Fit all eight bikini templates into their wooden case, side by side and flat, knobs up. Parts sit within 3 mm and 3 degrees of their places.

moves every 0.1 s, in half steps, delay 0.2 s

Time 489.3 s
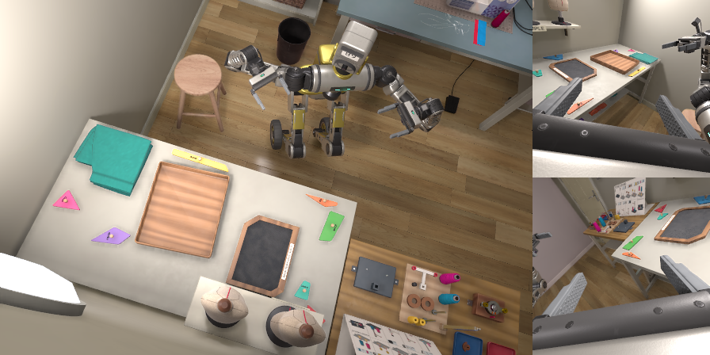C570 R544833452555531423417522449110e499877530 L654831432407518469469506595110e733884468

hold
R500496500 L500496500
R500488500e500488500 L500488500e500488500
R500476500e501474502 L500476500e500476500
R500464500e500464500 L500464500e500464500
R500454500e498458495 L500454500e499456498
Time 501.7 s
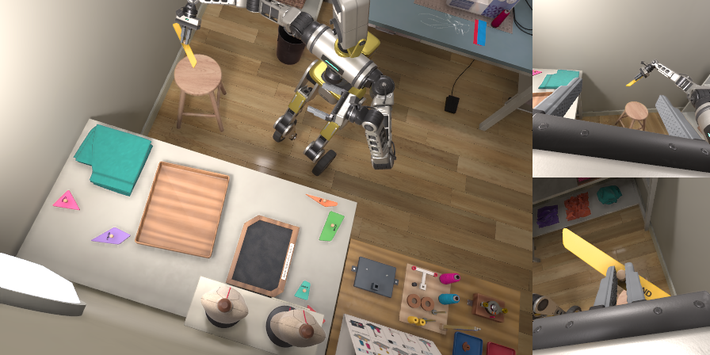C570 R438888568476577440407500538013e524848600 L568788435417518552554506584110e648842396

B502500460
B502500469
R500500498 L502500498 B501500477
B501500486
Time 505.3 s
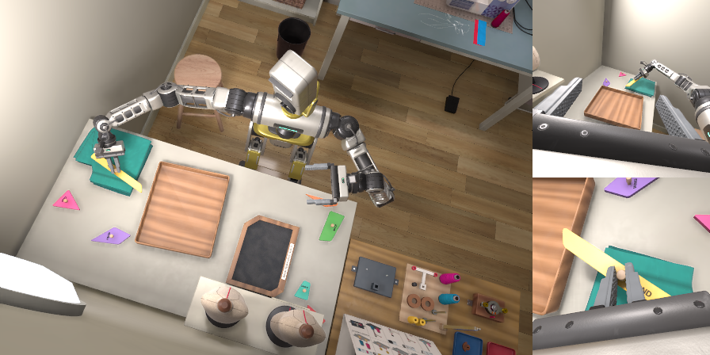C570 R381889384514577437403500478013e433847462 L564788349402517496497506600110e648842359

B488499578
B488499576
B489499572
R500500500 B490499567
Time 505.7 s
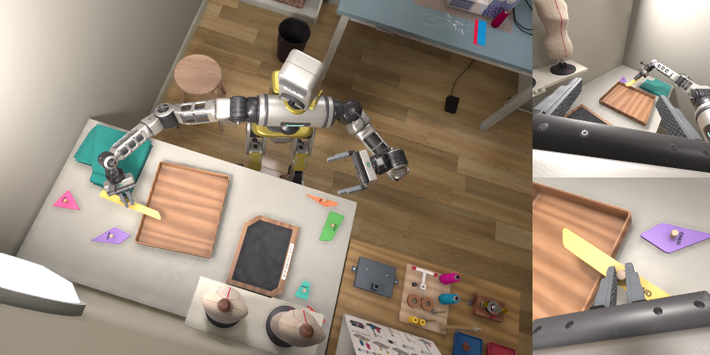C570 R400889349529577442410500455013e433847437 L587788358405517473474506596110e666842388

B491500561
B492500553
R499500502 B494500543
B495500533
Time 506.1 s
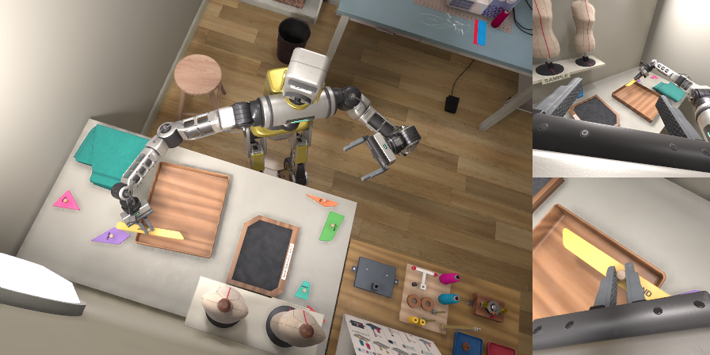C570 R423889324539577449421500439013e438847416 L604788370413517455455506589110e676842416

R498500500 B497500522
R498498500 B498500510
R496498501 L498500498
hold
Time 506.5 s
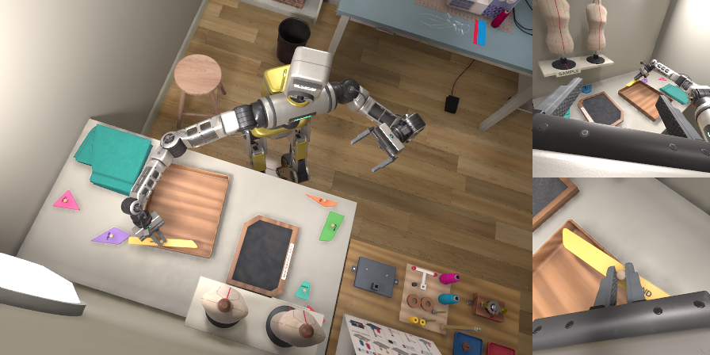C570 R435888314544577453427500432013e443847405 L611788376417517447447506585110e679842431

R500500500
hold
hold
hold
R518500476500508500500
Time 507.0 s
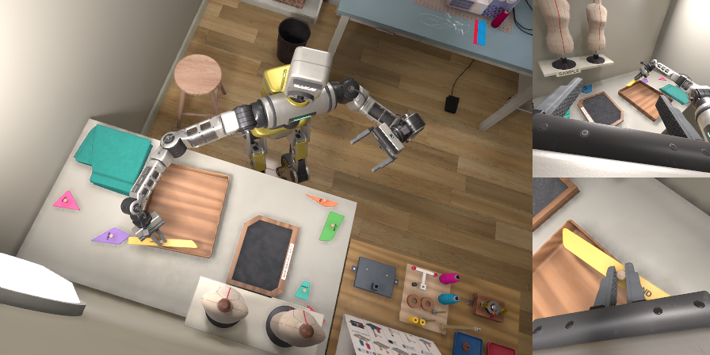C570 R434889315544577453427500432013e442847405 L611788376417518447447506585110e679842431

R538502452500518500500
R557502433500528500500
R567502425500534500500
R574500425500536500500
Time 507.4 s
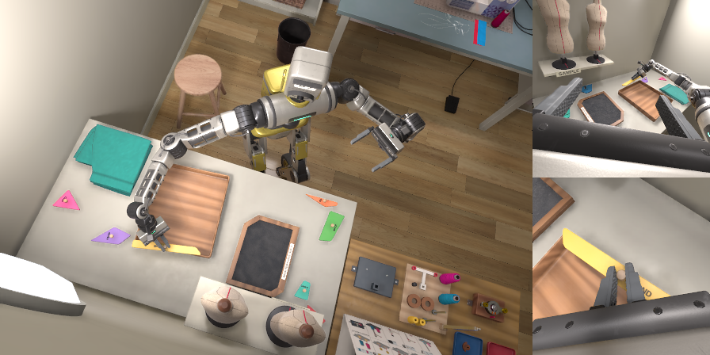C570 R440889308539577449421500439013e443847404 L611788376417518447447506585110e679842431

R574502429500536500500e514496465
R578502435498536500500e523520461
R582504438498538500500
R582516448500538500500
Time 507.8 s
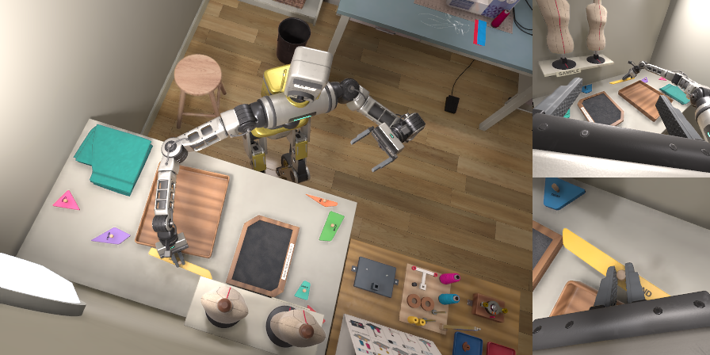C570 R458890290522577440406500465013e446846395 L611788376417518447447506585110e679842431

R581530455500538498500
R583532462498538498500
R584520470498538500500
R583490479500538500500
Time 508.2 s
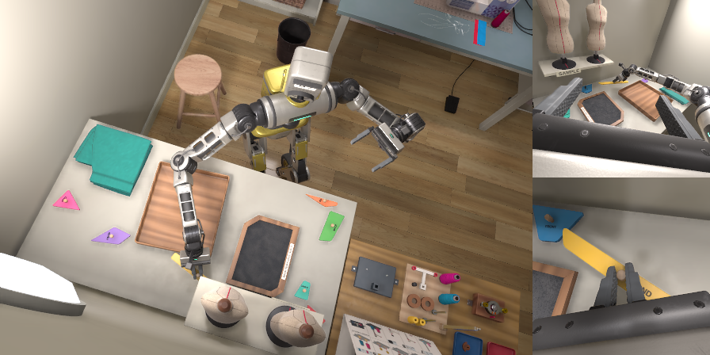C570 R476895280505577436400500493013e456856386 L611788376417518447447506585110e679842431

R585466484500538500500
R584470491500538500500
R587490498500538500500e571510452
R591500508500538500500e565494454
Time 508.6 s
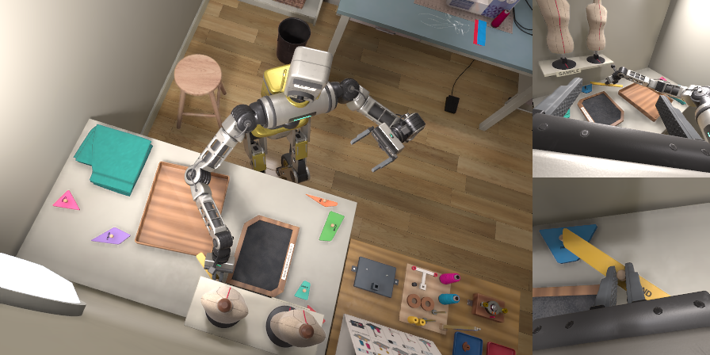C570 R495891277487577437402500521013e471862375 L611788376417518447447506585110e679842431

R590502514500538500500e563482454
R591502522500538500500e567476455
R593504530500538500500e572474458
R594504538500538500500e577474464
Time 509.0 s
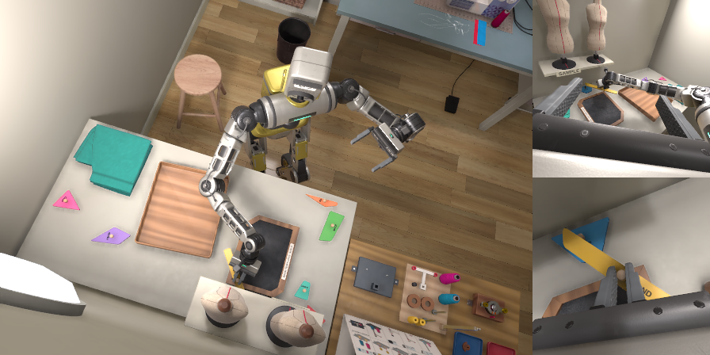C570 R512891279471577443410500544013e482860367 L611788376417518447447506585110e679842431

R594504546502538498500e583472466
R593502552502538498500e585472474
R592502556500536500500e588470480
R590508561500534500500e589470486
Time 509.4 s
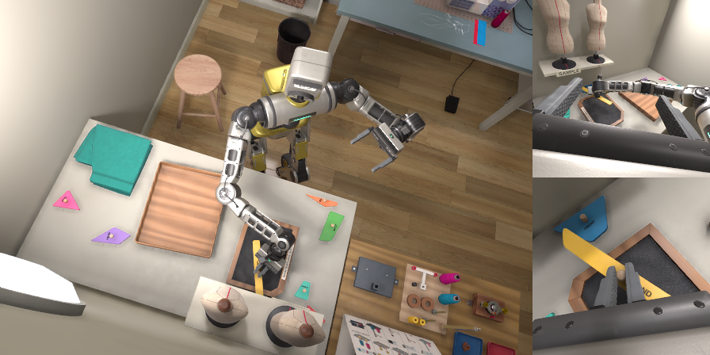C570 R535892289455577455429500571013e503853358 L611788376417518447447506585110e679842431

R585514562500532500500e586474494
R566526551500526498500e569484501
R545540534500518498500e552492505
R522542518e529498503
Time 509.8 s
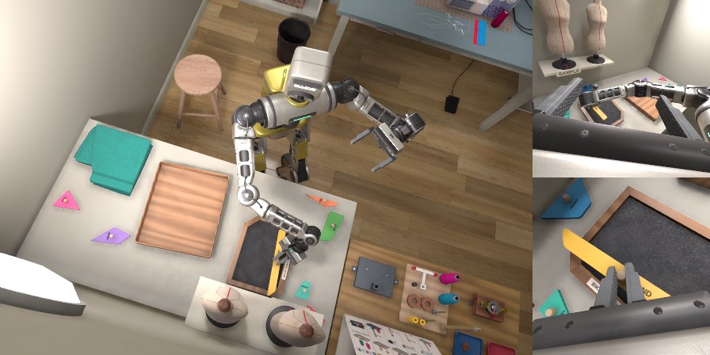C570 R553895302445577466447500585013e521848357 L611788376417517447447506585110e679842431

R507536507e514498499
R500520500
hold
hold
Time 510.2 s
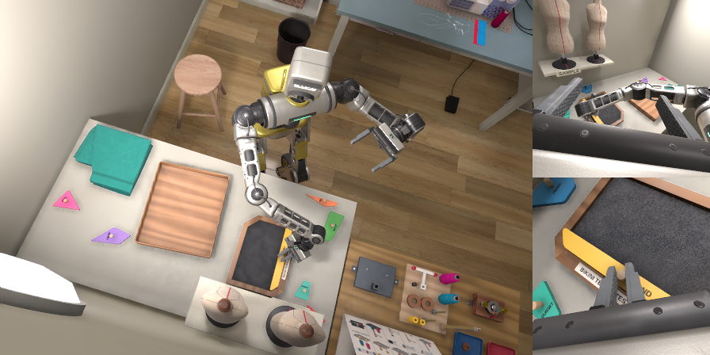C570 R556902304444577468450500587013e525847357 L611788376417518447447506585110e679842431

hold
R502504500502502502500
R502508498
R502510498
R500512500
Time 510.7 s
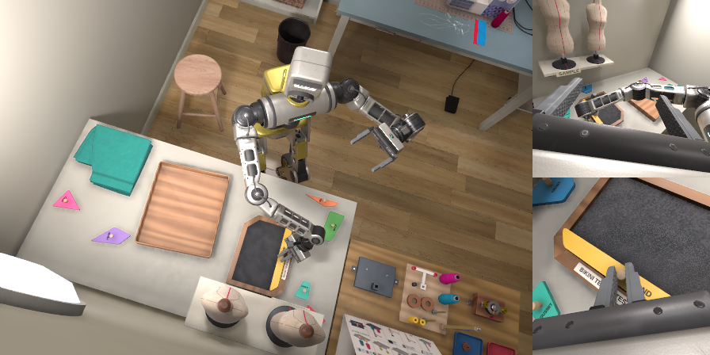C570 R556902304444577469451500587013e526847357 L611788376417518447447506585110e679842431

R502510500
R502508500
R502506500
R500506500500500500520
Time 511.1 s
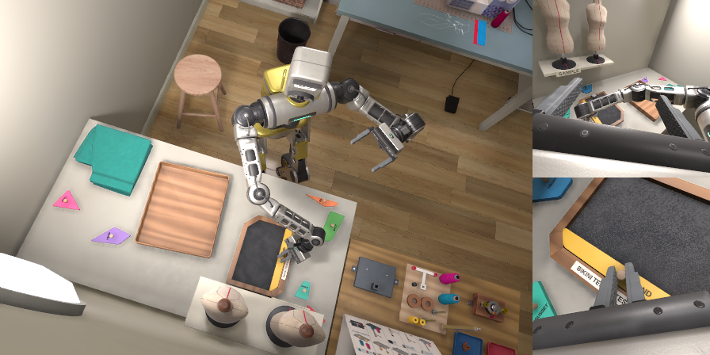C570 R556905303444577469451499587013e527848358 L611788376417518447447506585110e679842431

hold
hold
hold
hold
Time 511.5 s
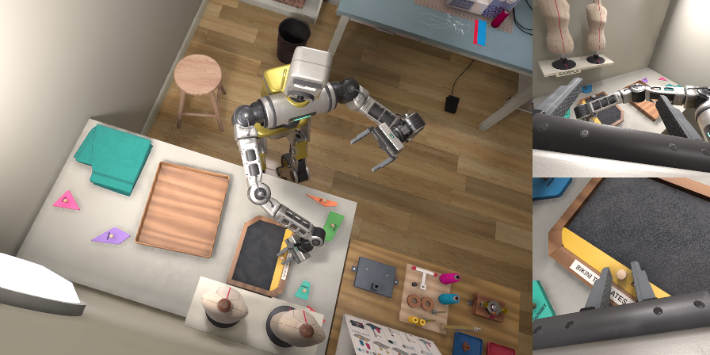C570 R556906303444577469451499587034e528849358 L611788376417517447447506585110e679842431

hold
R496470499 L502530491503500495460
R483444497500502500500e472462483 L507564480506500491460
R448446491500504500500e439460481 L509590474510500488460
R412464486500506500500 L509606470512500486460
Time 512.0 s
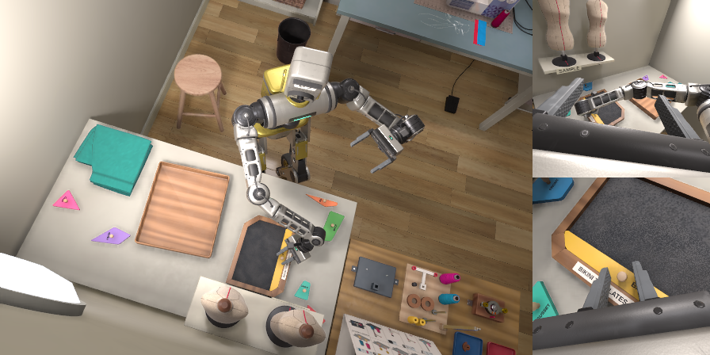C570 R556902303444577469451499587033e527848358 L611792375417520448448506585090e679843431

R391482483500506500500 L508612468511500484467
R390494486498506502500 L510614468511500484500
R388498488498506502500 L510612468512498486500
R388500490500506502500 L510612468512498486500
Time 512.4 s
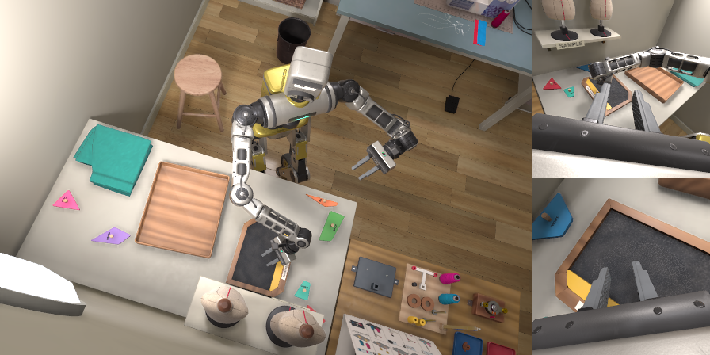C570 R536895300443577471455500589033e510842354 L613815368420533450448505585033e679851436

R387500492500506502500 L510612468511500484500
R387500494500508502500 L510612468511500484500
R387500496500508502500 L511610470511498484500
R388500498498506500500 L511610470511498484500
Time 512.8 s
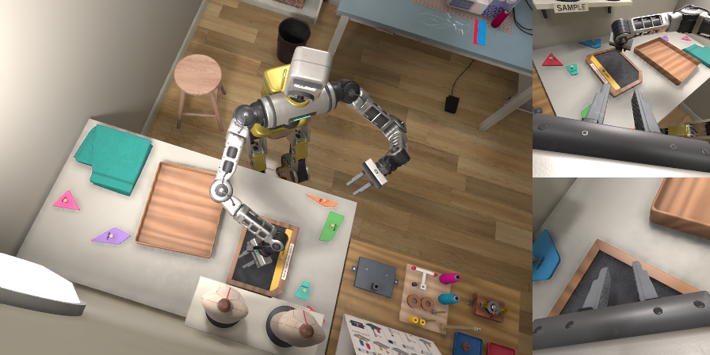C570 R509895298440576474460499591033e487840358 L616843360425547453448503586033e677859441

R389500502498506500500 L510610468512500486500
R389500504500506502500 L510612468512500486500
R389500504500506502500 L513612469511498484500
R388500508498508502500 L511610470511498484500
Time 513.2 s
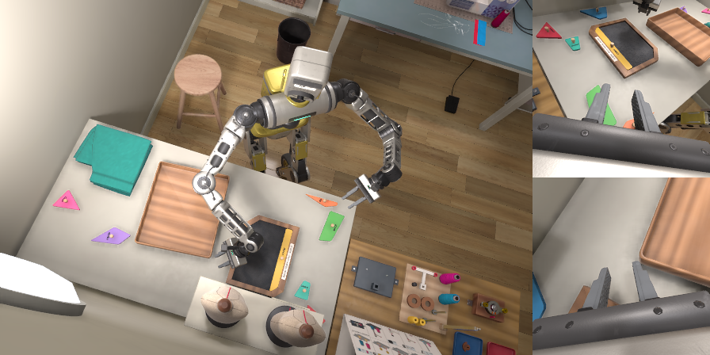C570 R487895298439575476464500593033e475839363 L618864354431558457448502586033e675863440

R386500513498508502500 L509608472512498486500
R389500514500506500500 L507602474510500488500
R389500516500506500500 L507582480506500491500
R389500518500508502500 L506556489503498493500e482518493
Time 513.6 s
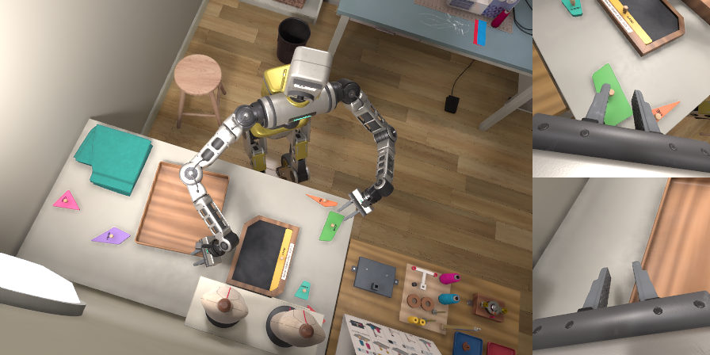C570 R463895300436574479468500595033e463837371 L620888348438569462448500585033e671867437

R390500522498508502500 L503530495
R391498526498506502500
R389498528500506502500 L500498500500500500500
R392500530500506500500
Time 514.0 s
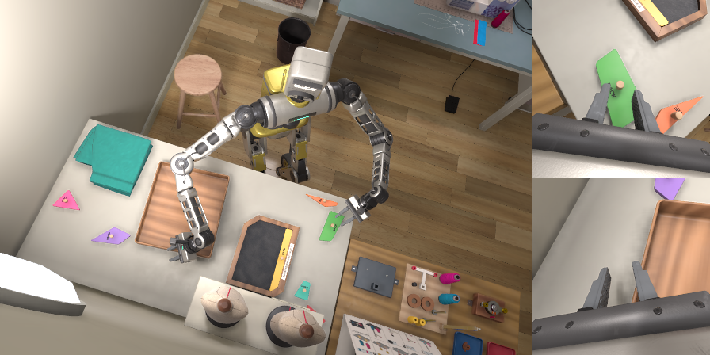C570 R435895305434573482474500597033e452834382 L621899345441572463448500585033e667871435

R394500534498508500500
R395500538498508502500
R393500540500506502500
R396500542500506502500
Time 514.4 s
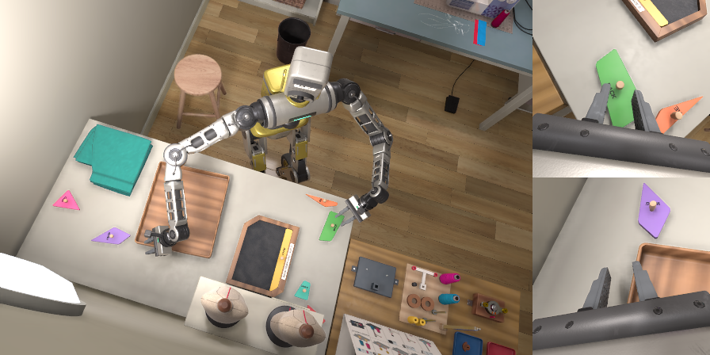C570 R412895313433573486479500598033e447832389 L621899345441572463448500585033e667871435

R400502543500506502500
R408508541500506502500
R431516533
R457522520498504500500
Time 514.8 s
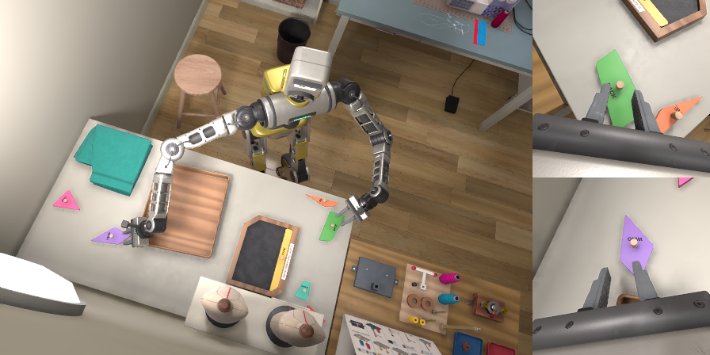C570 R390896322432572489484499599033e444831393 L621899345441572463448500585033e667871435

R479516510
R494506503500500500500
hold
hold
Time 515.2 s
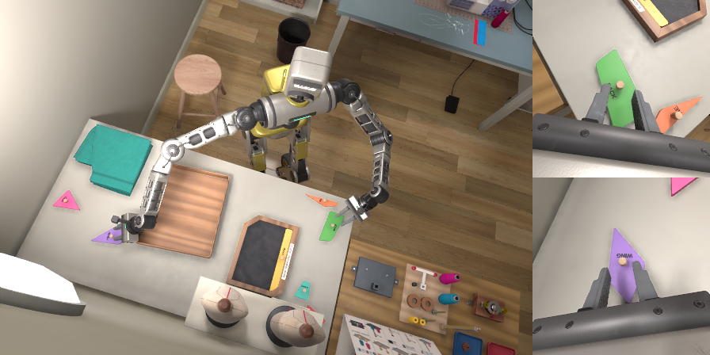C570 R384899325431572490486500599033e444831393 L621899345441572463448500585033e667871435

R486514499
R469530498
R469538496
R475534495
R483526497
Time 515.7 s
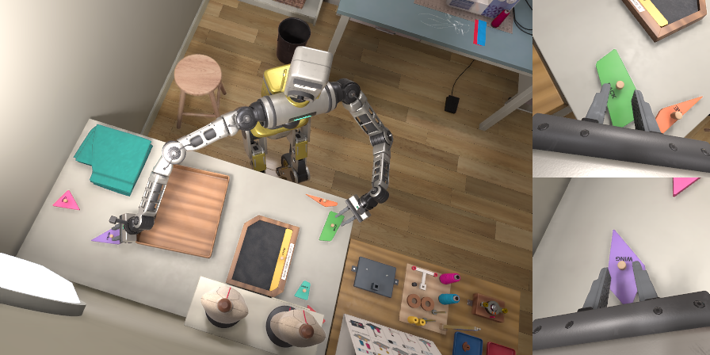C570 R381902325431572490485500599033e446834390 L621899345441572463448500585033e667871435

R490518500
R496508499
hold
hold
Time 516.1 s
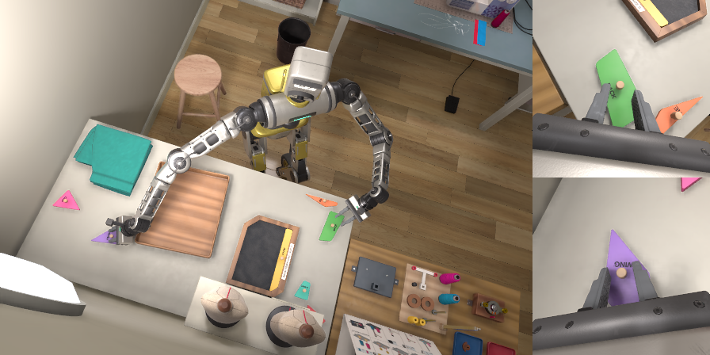C570 R376908324431572490485500599033e451840385 L621899345441572463448500585033e667871435

R500500500500500502467
hold
R500500500
hold
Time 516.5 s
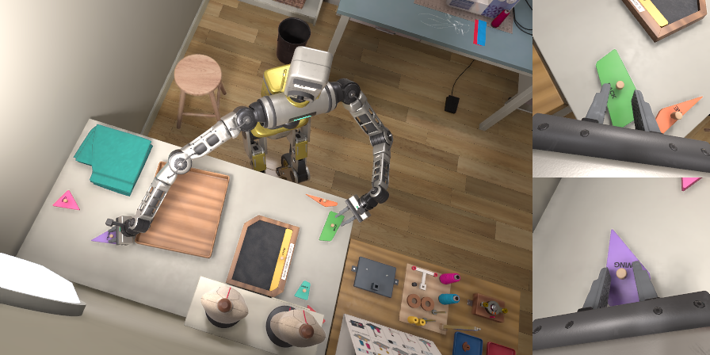C570 R376908324431572490485500599027e451840385 L621899345441572463448500585033e667871435

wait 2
R500470500
R501440496500498500500
R508428478500488498500 L500500500
R520436456500476498500
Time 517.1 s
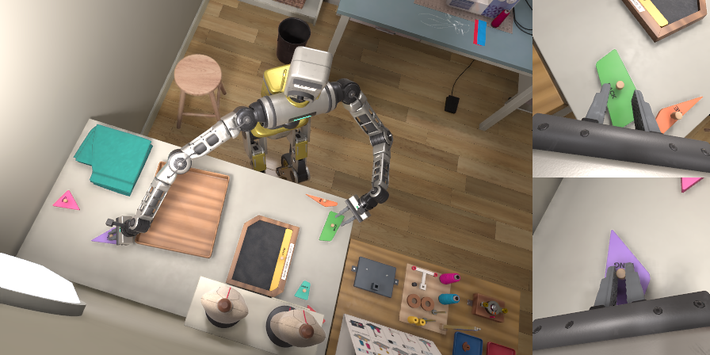C570 R376906324431572490485500599013e450839386 L621899345441572464448500585033e667871435

R528458444500468500500
R535482439500464502500
R537496438500462502500
R540500440500460500500
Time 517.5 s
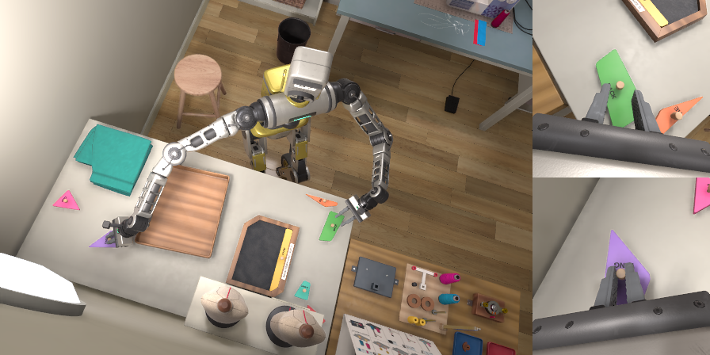C570 R381893314435572477467500594013e447832389 L621899345440572463448500585033e667871435

R541500446500462500500
R546500451498462500500
R549500454498462498500
R547500459500462498500
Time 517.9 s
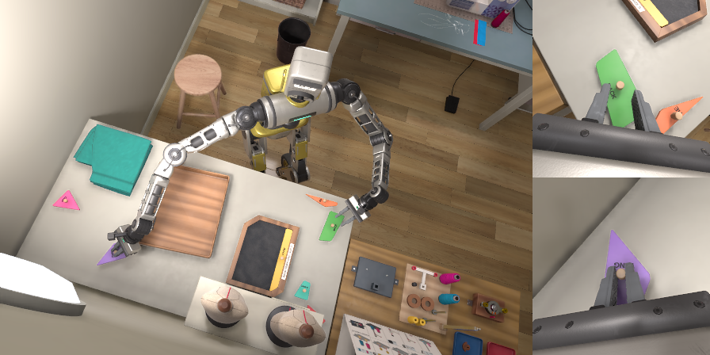C570 R390892302443572460441499581013e447833388 L621899345441572463448500585033e667871435

R548500463500462500500
R553500466500462500500
R553500470500462500500
R556500473500462500500
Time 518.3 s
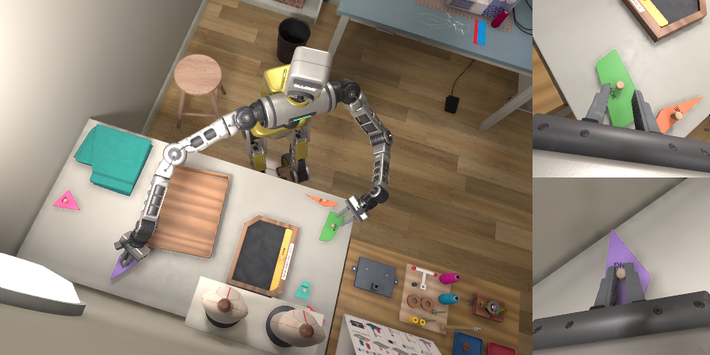C570 R401892293458572445421500561013e447833389 L621899345441572463448500585033e667871435

R559500477500462500500
R560500481500462500500
R563500486500462500500
R565500490500462500500
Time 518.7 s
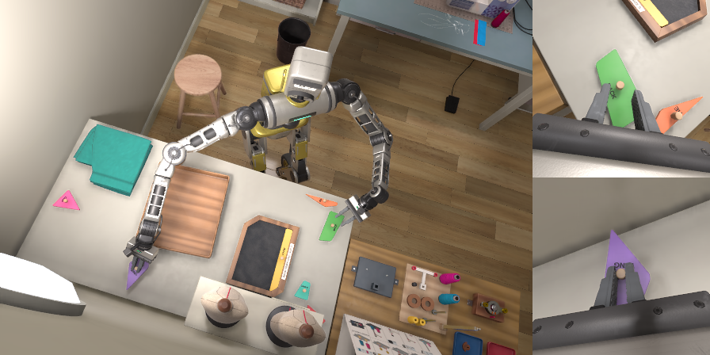C570 R413892287475572435407500536013e446833390 L621899345441572463448500585033e667871435

R566500494500462500500
R568500496500462500500
R571500499500462500500
R572500505500462500500
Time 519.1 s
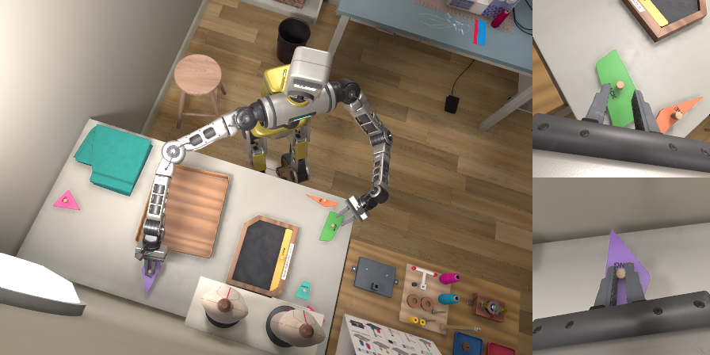C570 R426892285492572431401500512013e446832391 L621899345441572463448500585033e667871435

R575500509500462500500
R577500512500462500500
R580500516500462500500
R581500520500462500500
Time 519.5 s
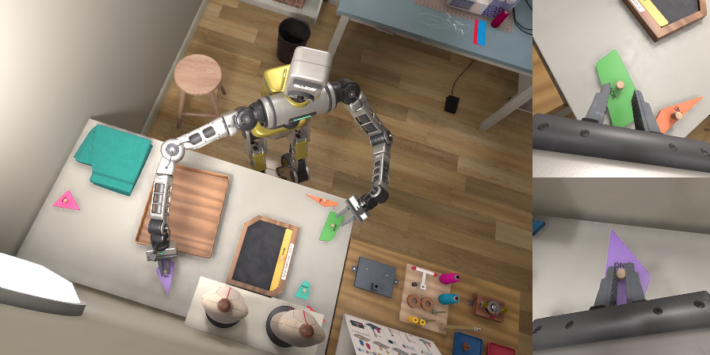C570 R444892286514571431402500480013e445831392 L621899345441572463448500585033e667871435

R582500524500460500500
R582500528502460500500
R585500529502462498500
R590500534500462498500
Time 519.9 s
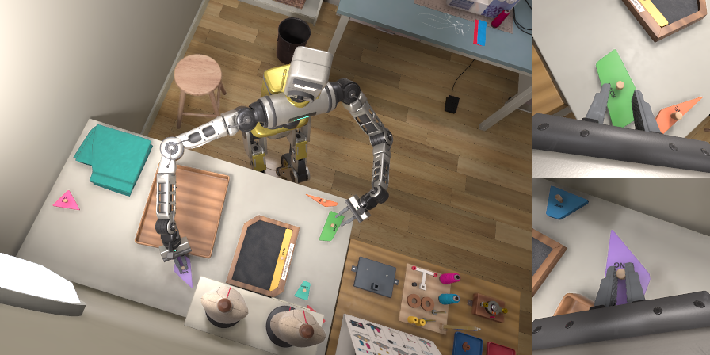C570 R461892291533572438412499452013e444831394 L621899345441572463448500585033e667871435

R593500540500462500500
R591500542500462500500
R594500546500462500500
R597500549500462500500
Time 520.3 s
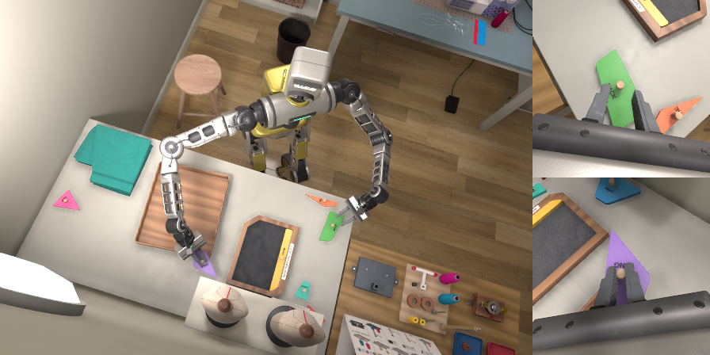C570 R481892299549572450429500429013e444831394 L621899345441572463448500585033e667871435

R597498553500462500500
R598500555502464498500e504500487
R598500559502464498500e507502484
R598498559500464500500e507504484
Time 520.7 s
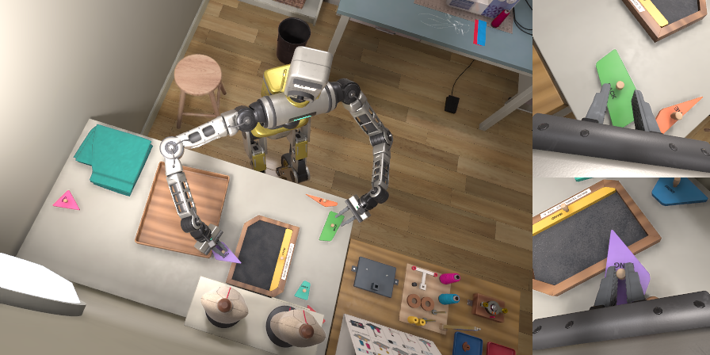C570 R499892308560572464449499414013e444831393 L621899345441572463448500585033e667871435

R595502564500464500500
R595500562500466500500
R591504565502468500500
R587510561500470500500
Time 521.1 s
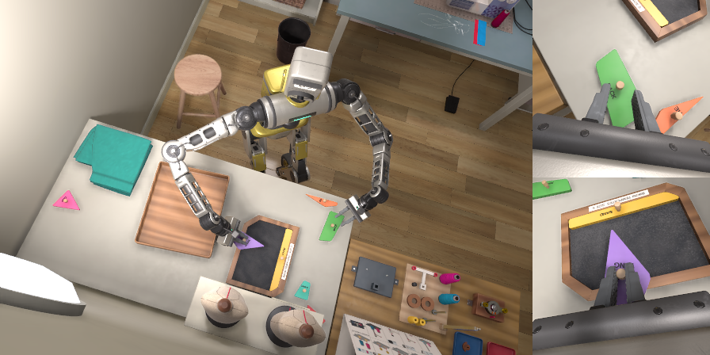C570 R521892322567571481474500403013e446832390 L621899345440572464448500585033e667871435

R568526549500478500500
R547538534500484500500
R524540518
R507534505
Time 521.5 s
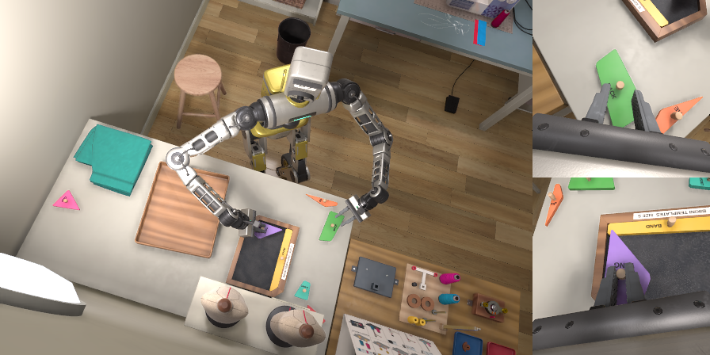C570 R540896335570572497496500400013e451837383 L621899345441572463448500585033e667871435

R498518498
R498506500
R500500500
hold
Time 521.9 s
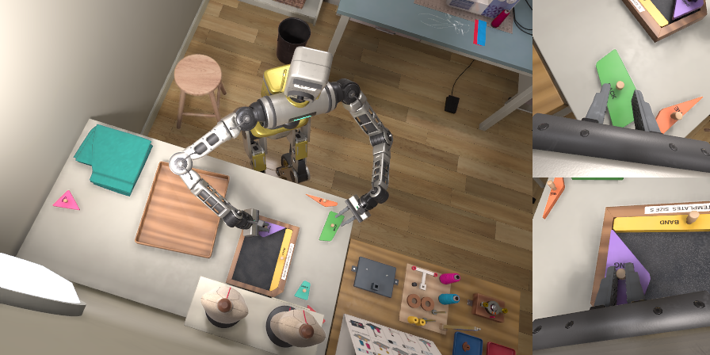C570 R542902336570572499499500400013e452839382 L621899345441572463448500585033e667871435

hold
R502500498502500498500
R502504498
R502510500
R500512500
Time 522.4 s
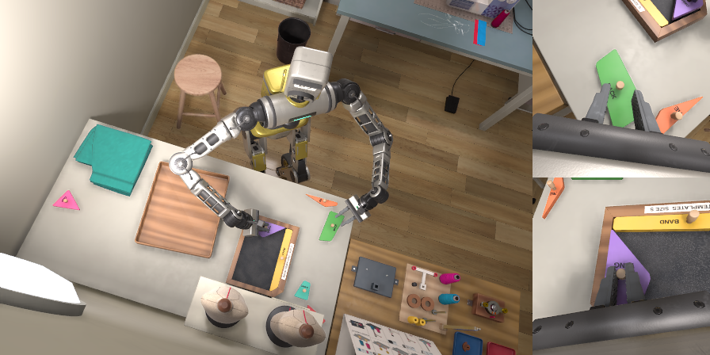C570 R542902336570571499498501400013e453839382 L621899345441572463448500585033e667871435

R498510502
R499508506
R499506504
R500504502500500500520
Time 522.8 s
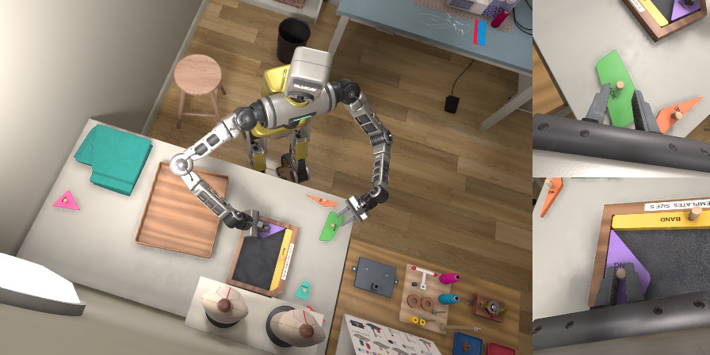C570 R542904336570571499498501400013e453840382 L621899345441572463448500585033e667871435

R500502500
R500502500
hold
hold
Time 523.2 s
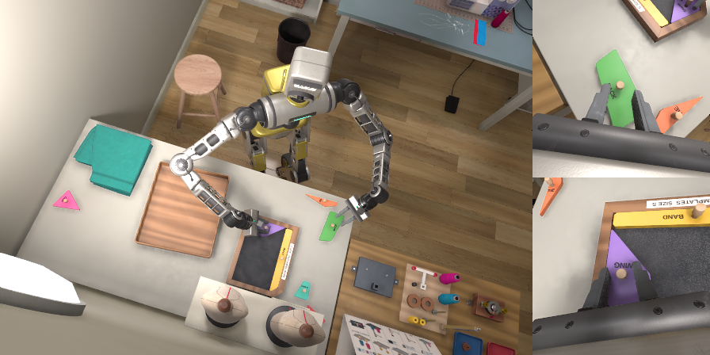C570 R542905337570571499498500400033e453840382 L621899345441572463448500585033e667871435

hold
L488516492
L477532484
L475538484502500498500
L479536488
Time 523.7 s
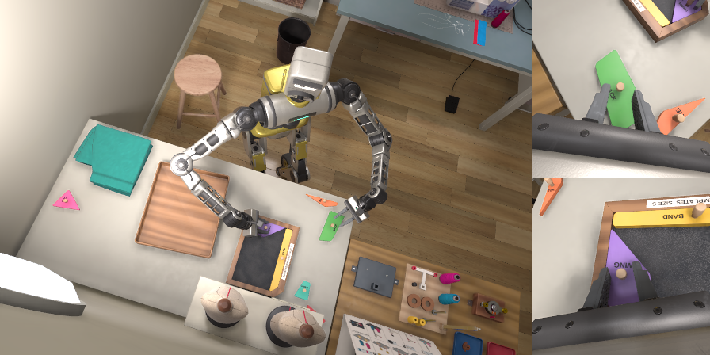C570 R542906337570571499498500400033e453840382 L619901344440572464448500585033e666871435

L486528490
L491518494
L493508497
hold
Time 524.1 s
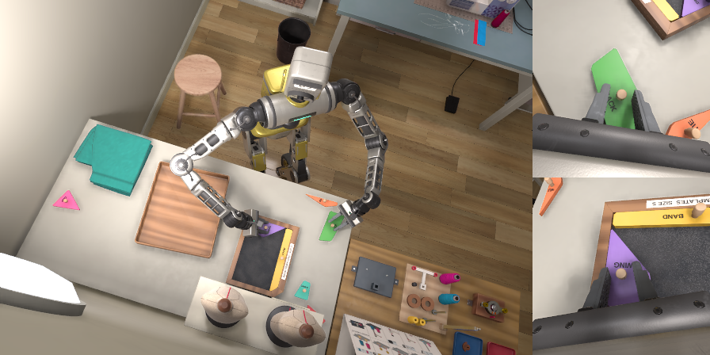C570 R542906337570571499499500400033e453840382 L615908341441572464448500585033e662874432

hold
L502500500500500500467
hold
hold
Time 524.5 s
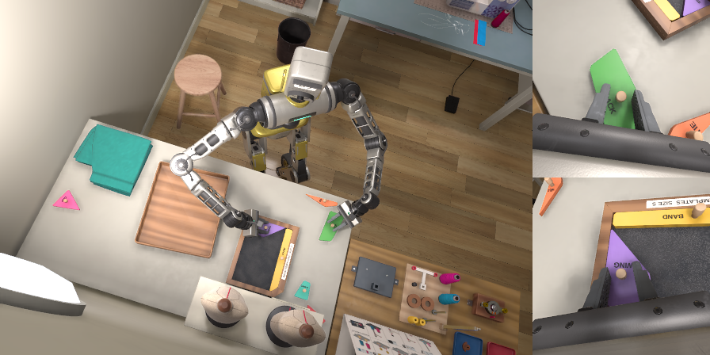C570 R542906337570571499499500400033e453840382 L614908341441572464448500585033e661874432

hold
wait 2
R502474502 L500472500
R509450504500498500500 L503444504
R538450519500490500500 L521426512
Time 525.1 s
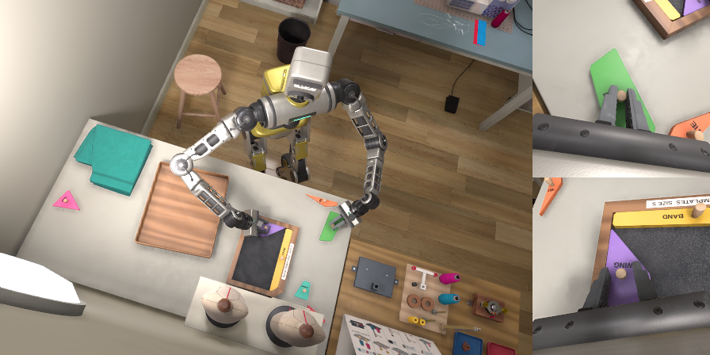C570 R542905337570571499499501400033e452839382 L615908341441573464448500585013e662873431

R570464536500482500500 L541428525
R589478543500476500500e541508456 L564446539
R592490546500476500500 L578466549
R592498546500476500500 L583482552
